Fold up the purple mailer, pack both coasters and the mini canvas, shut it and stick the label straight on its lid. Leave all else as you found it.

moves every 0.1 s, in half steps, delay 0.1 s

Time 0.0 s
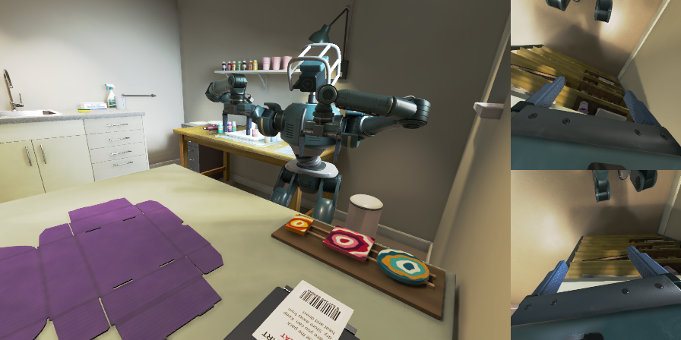C518 R483547518500600500586500449110e451506585 L559556455501600500586500450110e633513452

hold
R500496500 L500496500
R500486500e500486500 L500486500e500486500
R500472500e500470500 L500472500e500470500
R500460500e500458500 L500460500e500458500
R500450500e500454500 L500450500e500454500
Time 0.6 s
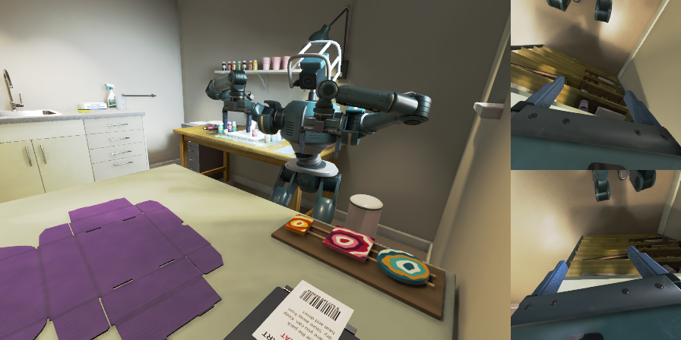C518 R483542518500600500586500449110e451500585 L559551455501600500586500450110e633508452

R500444500e501452498 L500444500e497452501
R500450500e501454498 L500450500e499454502
R500456500e500458500 L500456500e500456500
R500460500e500458500 L500460500e500458500
R500460500e500458500 L500460500e500458500
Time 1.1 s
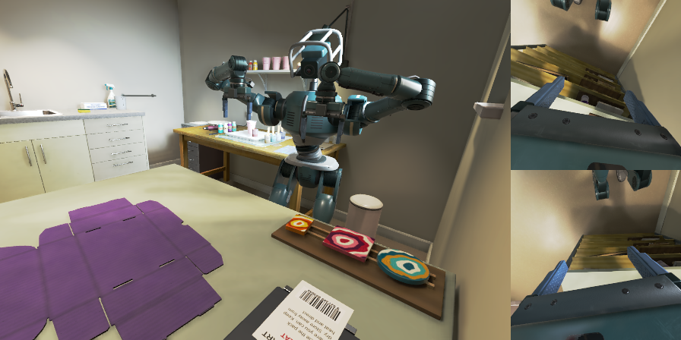C518 R483530518500600500586500449110e451491585 L559539455500600500586500450110e633498453

R500460500e500458500 L500460500e500460500
R500458500e500458500 L500458500e500458500
R500458500e500458500 L500458500e500458500
R500460500e500458500 L500460500e500458500
R500460500e500458500 L500460500e500458500
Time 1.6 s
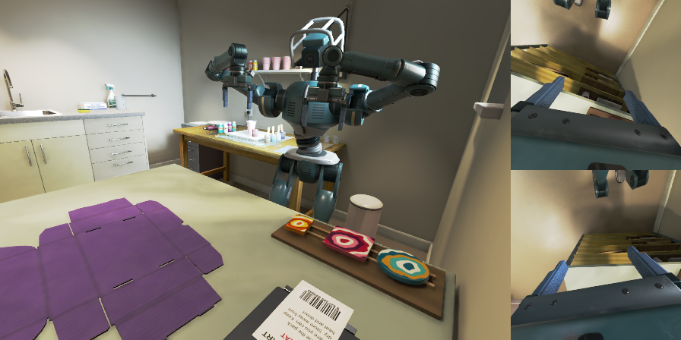C518 R483518518500600500586500449110e451479585 L559528455501600500586500450110e633487453

R500466500e497460501 L500466500e501462498
R500476500e497470501 L500476500e503470499
Re499484502
hold
L500500500
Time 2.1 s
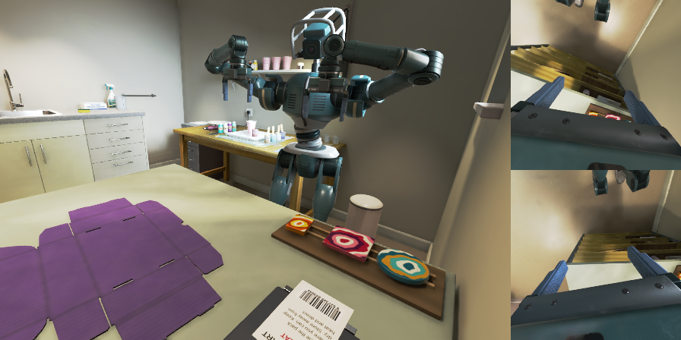C518 R483513518500600500586500449110e451471585 L559522455501600500586500450110e633478452

hold
hold
B501500500
B508502497
R500500500 B521504492
B535507486
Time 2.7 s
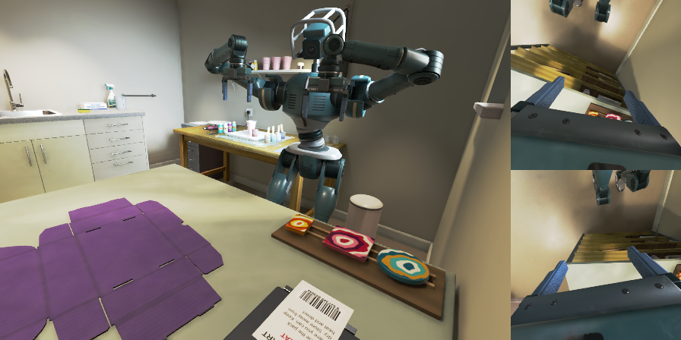C518 R482512517500600499586500449110e450471583 L557521453500600500586500449110e631478448

B547509481
B556510478
B561511477
B562511476
B559511477
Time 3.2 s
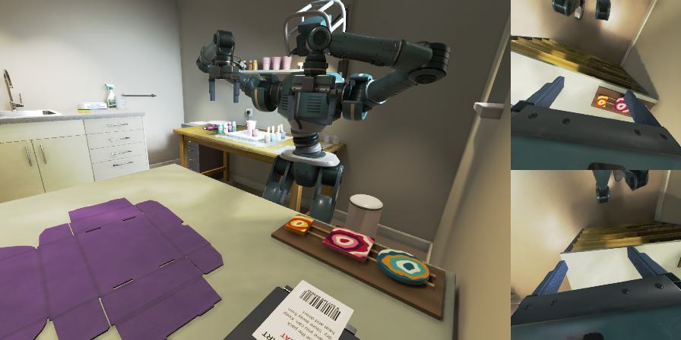C518 R469512498500600499582500443110e443471570 L540522429501600500582500443110e616478424

B552510480
B542508483
B530506488
B516503493
hold
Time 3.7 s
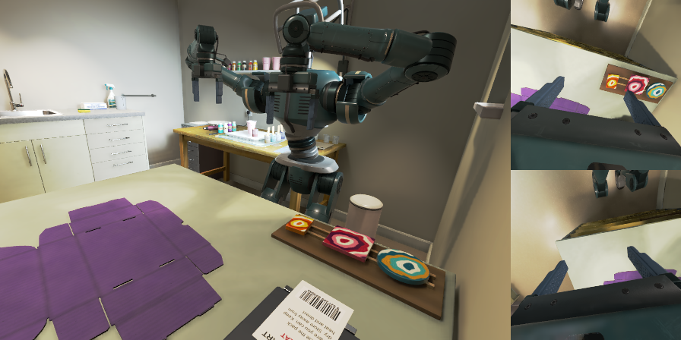C518 R457513483500600500578500438110e435471554 L523522409501600500578500438110e597478397

hold
hold
hold
hold
hold
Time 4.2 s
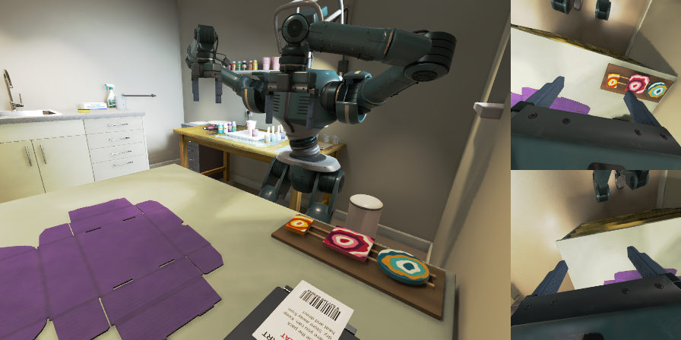C518 R457512483500600500578500438110e435471554 L523522410501600500578500438110e596478396

hold
B504500498
B517502494
B532503489
B543504485
B544504485
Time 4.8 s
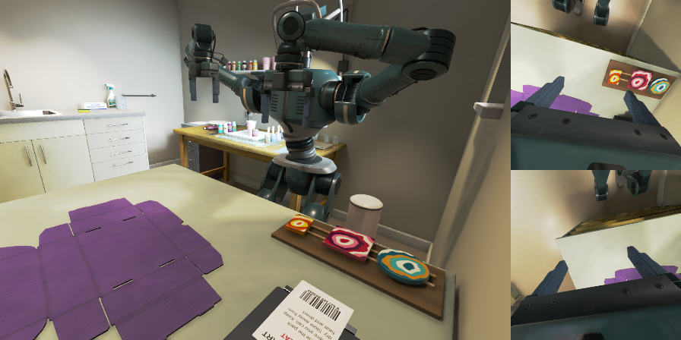C518 R453512480500600499577500436110e432471551 L518521405500600500577500436110e590478390

B535503488
B518502494
hold
hold
hold
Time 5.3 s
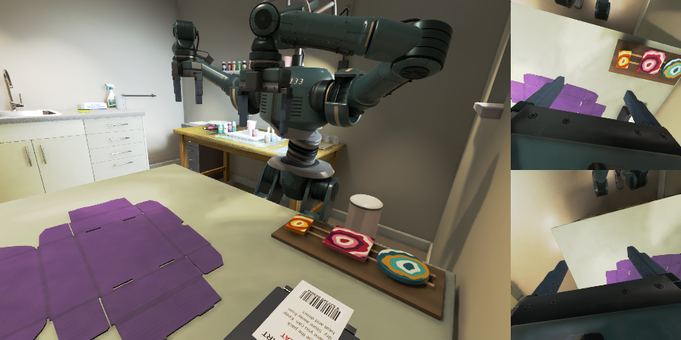C518 R444512471500600500575500434110e425471543 L506522394501600500575500434110e578478377

hold
hold
hold
hold
R501500498
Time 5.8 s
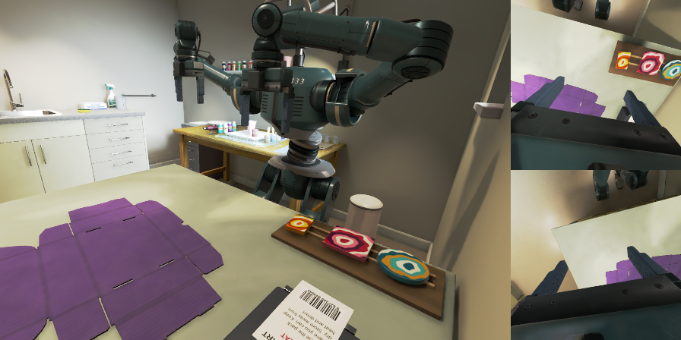C518 R444512471500600500575500434110e425471543 L506522394501600500575500434110e578478377

R506502496497498495500
R516504491495498490500
R525506483493496483500
R535506476491494478500e497502495
R544506470489494471500e497502495
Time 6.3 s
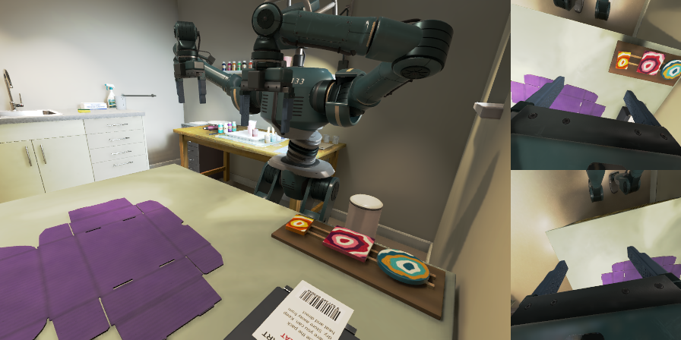C518 R447513469507600497576493435110e425472542 L506522394501600500575500434110e578478377

R552502465486494466500e497504497
R556496458482496460500e495510496
R561490451479498457500e493514496
R563480445476502452500e491516495
R561470438474506447500e491516495
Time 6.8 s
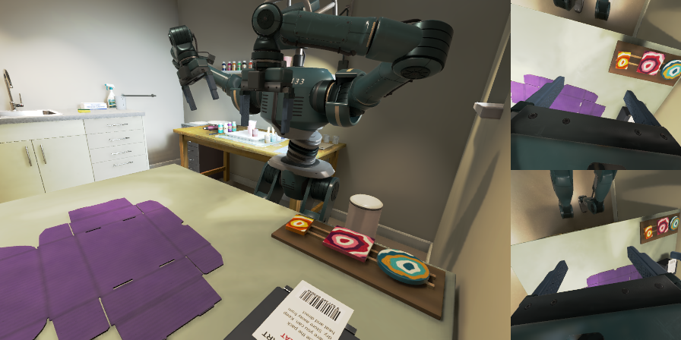C518 R461513459538591483571459442110e424473541 L506522394501600500575500434110e578478377

R553458431470512444500e491518495
R540448425469520443500e491522495
R524440417469526443500e491522495
R502436412469534441500e492522493
R476438408473542442500e492522493
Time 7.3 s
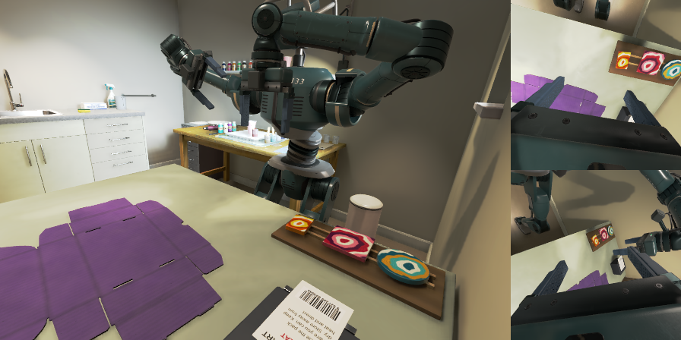C518 R473501440571554455533418452110e421478538 L506522394501600500575500434110e578478377

R448446404477552444500e491526495
R420460406482560446500e492526493
R393480411489566450500e491528495
R371506421499570453500e492528493
R355538434508574456500e492530491
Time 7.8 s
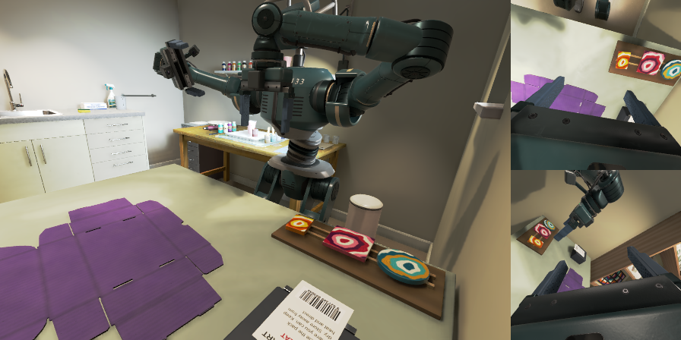C518 R453490413550507414464411472110e419485536 L506521394501600500575500434110e578478377

R349572453520574460500
R355588468528572461500
R377578471530568453500e494520473
R405566470529564446500e494522456
R425568477528560442500e495520452
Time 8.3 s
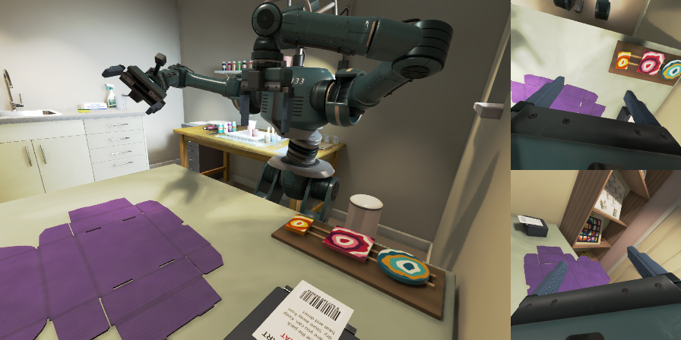C518 R418508403493519402421439494110e417492530 L506522394501600500575500434110e578478377

R441574488528558442500e497520453
R457580502529554444500e499520453
R475584513530550449500e500520456
R485580520530548453500e501520458
R491574527531546458500e503518461
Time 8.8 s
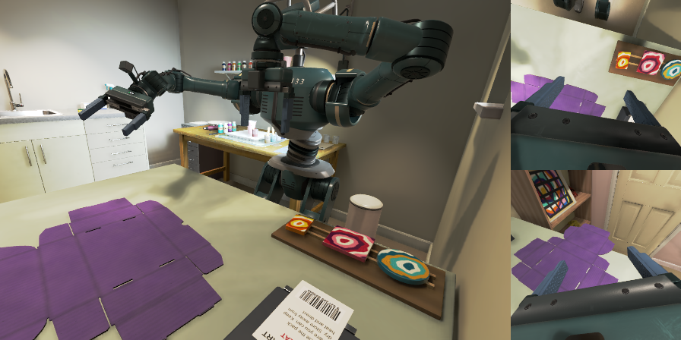C518 R406526402467550420406478525110e417496521 L506521394501600500575500434110e578478377

R501566530530542462500e503518465
R508558532529538465500e504516470
R516552535527536469500e505518468
R520544534526530473500e505518474
R521536532525526477500e505514474
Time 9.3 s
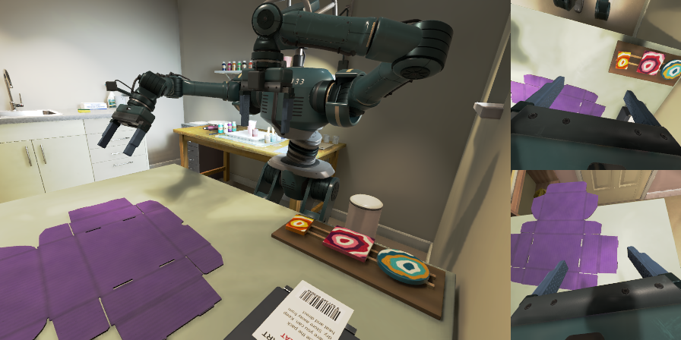C518 R407543410465579451418499557110e417501512 L506522394501600500575500434110e578478377

R520530528522522480500e503512478
R520524523518518483500e504508482
R518518521515514486500e503506484
R513512517511510491500e503506492
R509508511508506494500
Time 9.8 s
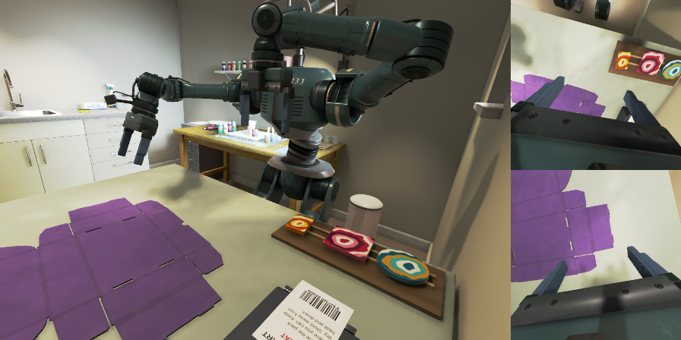C518 R413551417473592473430501571110e418504507 L506522394501600500575500434110e578478377

hold
hold
R500500500
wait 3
L497502503504500501500
L492504510508502503500
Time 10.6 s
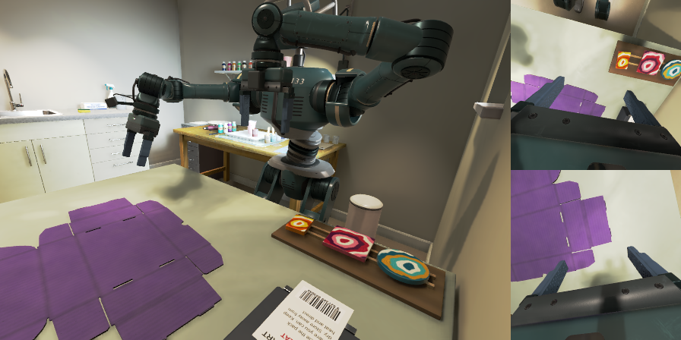C518 R414552419475594477432500573110e419504506 L506522394501600500575500434110e578478377

L485506518515502507500e501504498
L480508527522504510500e501506498
L473508535527504513500e503510497
L464506543534502518500e501514496
L457500547539500522500e501514496
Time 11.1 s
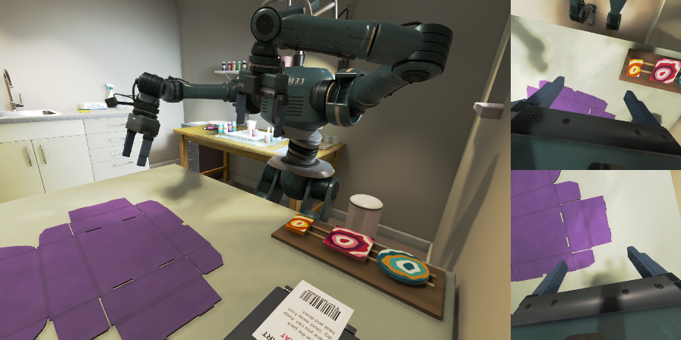C518 R414552419475594477432500573110e419504506 L502523400494599516573515433110e578480376

L450492549544498525500e502518494
L442482548549494529500e502520494
L435472542552488532500e502522494
L427462530554482535500e506526494
L422452514555476537500e506528494
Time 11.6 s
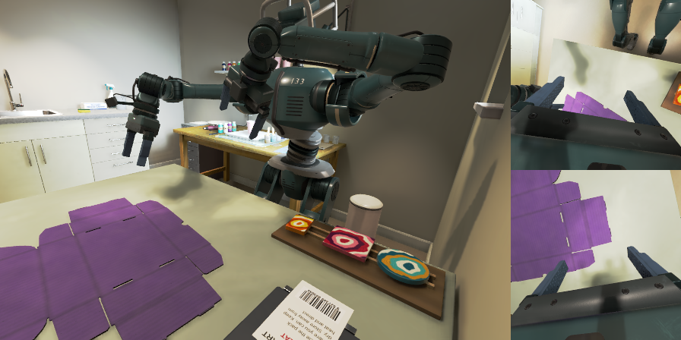C518 R414552419475594477432500573110e419504506 L486519413467576556566561456110e578486375

L417446491556466540500e508528494
L413444462557456538500e508530494
L414446431554448535500e504530495
L418456399551440532500e506532496
L428472370549432525500e508532496
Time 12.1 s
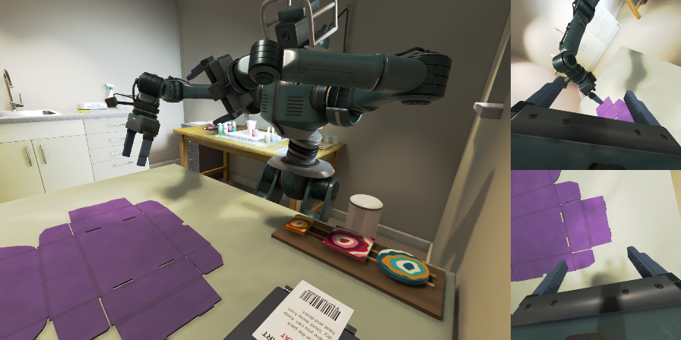C518 R414552419475594477432500573110e419504506 L463505404426527562545588515110e579494373

L440486351549426518500e509532497
L456488350549424510500e507524498
L469488359551428506500e503520499
L482490372552432503500
L494506380552436496500
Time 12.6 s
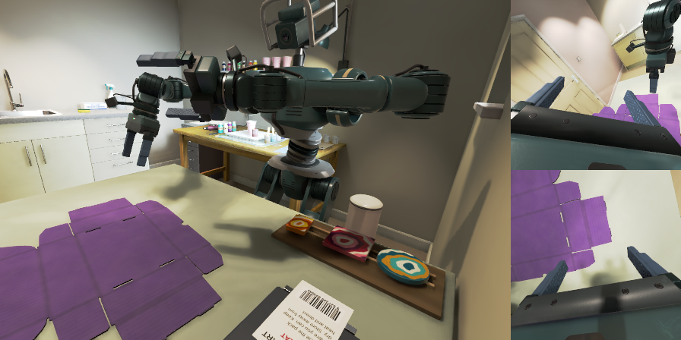C518 R414551418475594476432500573110e419504506 L450501367400501507505571570110e580499373

L508526389553438493500e494514500
L521542401554442489500e494514500
L530560417554446482500e496512501
L538568432551450479500e494512500
L544580451548454476500e492514497
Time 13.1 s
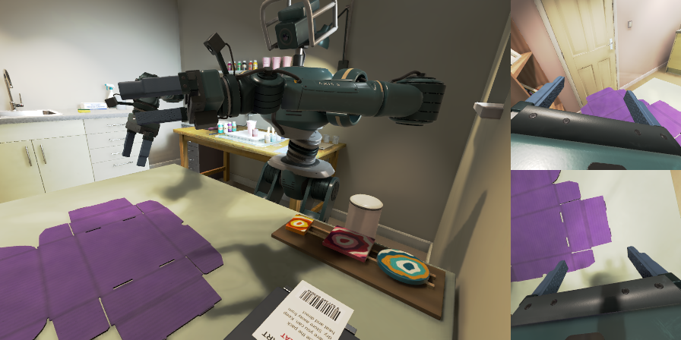C518 R414552419475594477432500573110e419504506 L453509343409517462470536588110e578502373

L548582470547460474500e492510499
L551582486545464473500e494508500
L554578497543468472500e494508500
L556578504539474471500e500508500
L558576509537478470500e502510501
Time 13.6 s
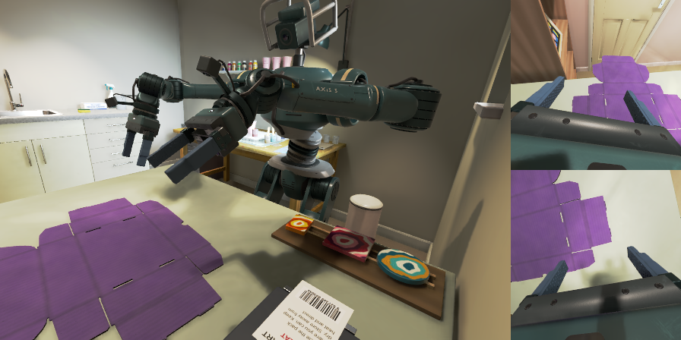C518 R414552419475594477432500573110e419504506 L466531336434556449444510582110e577505373

L557568513535482472500
L552558520532488475500
L545548522527492477500
L536536518521492482500
L527526515515494486500
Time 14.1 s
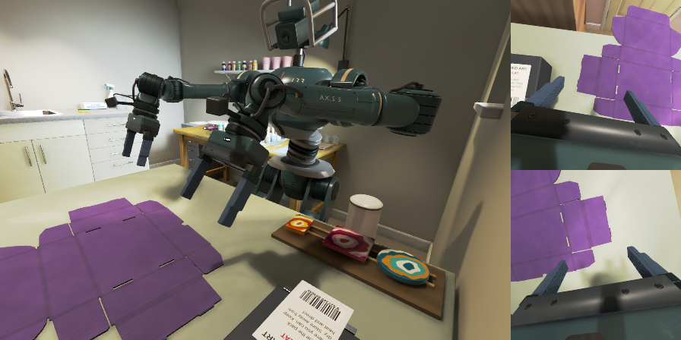C518 R414552419475594477432500573110e419504506 L481547340458583462434501575110e578506373

L518518510511498491500
L509508505
hold
hold
L500500500
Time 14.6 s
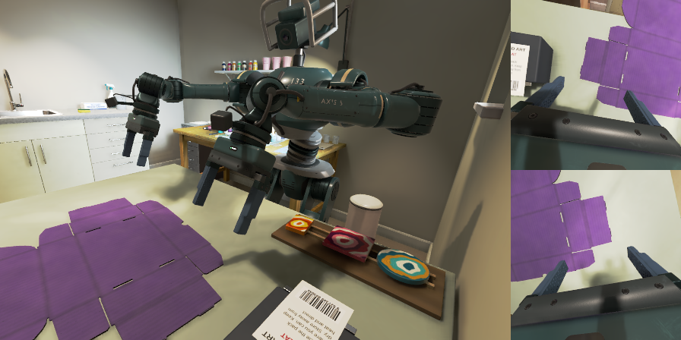C518 R414552419475594477432500573110e419504506 L485551342465588468432500574110e578507373

hold
R500510500500500500460 L500510500501498498460
R500532500501500498460 L500532500501498496460
R499552502501500498460 L499552502504500495460
R498558499500500500460 L499558502503500497460
R497556501500500500460 L501558503503500497460
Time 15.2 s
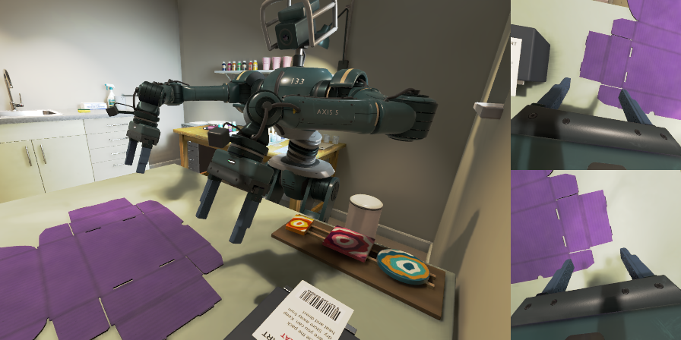C518 R414561419475594477432500573077e419508506 L485560342468590470432500573080e576510373

R500556500500500500460 L501558503504500495460
R500556500500502500460 L501558503504500495460
R500556500500500500460 L502556501503500497460
R500554500500500500460 L500554500501500498460
R499554502500500500460 L500552500500500500460
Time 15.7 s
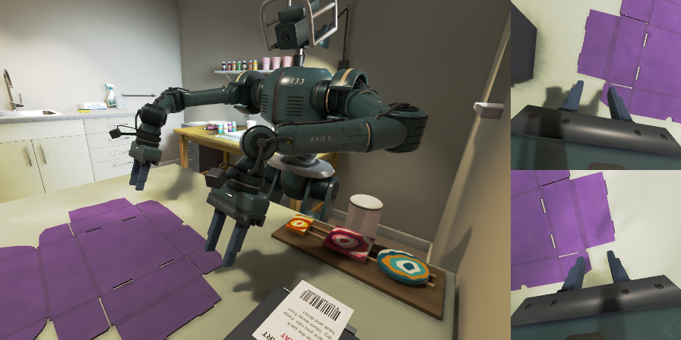C518 R413574419475594477432500573036e419514506 L485574343471591472432500573040e575515374

R498544499 L499544502500500500465
R500530500 L500530500
R500518500 L500520500
R500514500 L500514500
R500512500 L500512500
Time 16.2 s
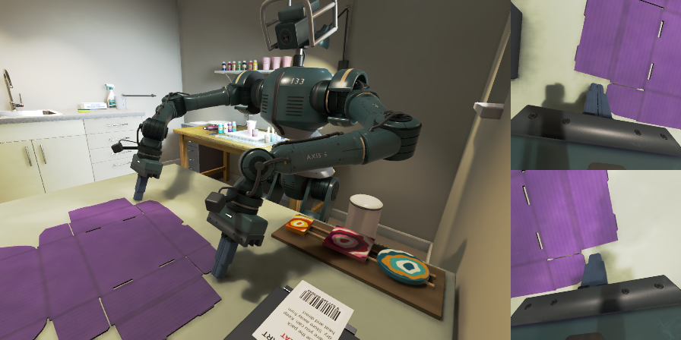C518 R413583419475594477432500574000e420519505 L485583343471592472432501573000e573520375

R501514498 L500512500
R501518498 L500516500
hold
hold
R508510494 L496508507
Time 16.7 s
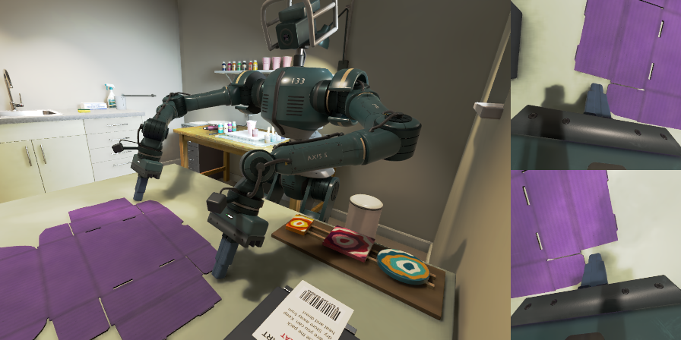C518 R413583419475594477432500574000e421519505 L485583343470591471432501573000e573520375

R514502490 L491502514
R518500485 L487500519
R516500484 L486500516
R507500492 L494500506
R503498497 L497498503
